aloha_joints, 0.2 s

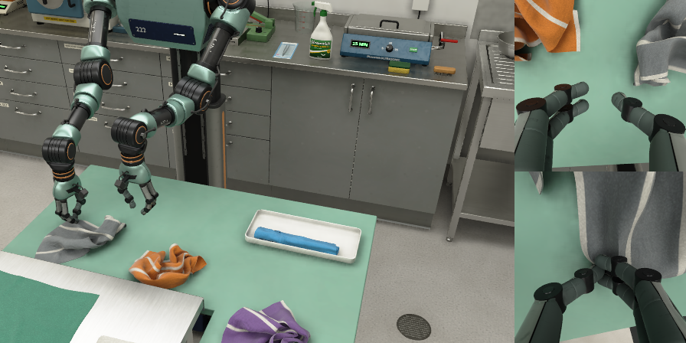R joints 41 -14 37 -11 -78 23, 597 -93 867, 0 0 -100, 98 -20 0, 0, tips 0 -4 144, 12 2 146, -12 3 145. L joints 35 -12 65 -10 -101 90, 592 138 968, 0 0 -100, -8 -100 0, 26, tips 0 22 145, 12 -21 146, -12 -21 147. Torso joints 860. Base. Camera 1642 838 1884, -79 -27 -55, -33 95 1
[0.617, -0.208, 1.143, -0.169, -1.765, 1.576, 0.21, 0.000, 0.022, 0.145, 0.012, -0.021, 0.146, -0.012, -0.021, 0.147, 0.715, -0.246, 0.637, -0.189, -1.364, 0.403, 0.00, 0.000, -0.004, 0.144, 0.012, 0.002, 0.146, -0.012, 0.003, 0.145, 0.860, 0.000, 0.000, 0.000]

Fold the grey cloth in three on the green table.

[0.620, -0.208, 1.138, -0.169, -1.764, 1.577, 0.21, 0.000, 0.022, 0.145, 0.012, -0.021, 0.146, -0.012, -0.021, 0.146, 0.718, -0.244, 0.625, -0.187, -1.358, 0.403, 0.00, 0.000, 0.018, 0.129, 0.012, -0.017, 0.135, -0.012, -0.015, 0.135, 0.860, 0.000, 0.000, 0.000]
